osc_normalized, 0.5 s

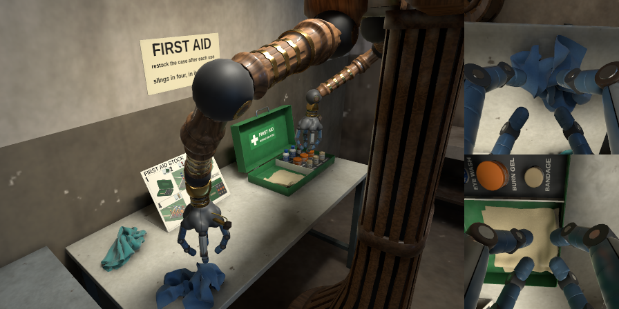R 423 -431 996, 6 5 -100, -63 77 0, 38, tips 0 -29 179, 29 0 179, 0 28 179, -28 0 179. L 357 524 984, 0 0 -100, -65 76 0, 59, tips 0 39 179, 39 0 179, 0 -39 178, -39 0 178. Base. Camera -231 1122 1678, 56 -73 -40, -81 -59 -5

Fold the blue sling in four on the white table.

[0.000, 0.000, 0.000, 0.000, 0.000, 0.000, 0.62, 0.000, 0.000, 0.000, 0.000, 0.000, 0.000, 0.000, 0.000, 0.000, 0.000, 0.000, 0.000, -0.012, 0.151, -0.025, -0.003, -0.005, -0.362, 0.39, 0.000, 0.000, 0.000, 0.000, 0.000, 0.000, 0.000, 0.000, 0.000, 0.000, 0.000, 0.000, 0.000, 0.000, 0.000]
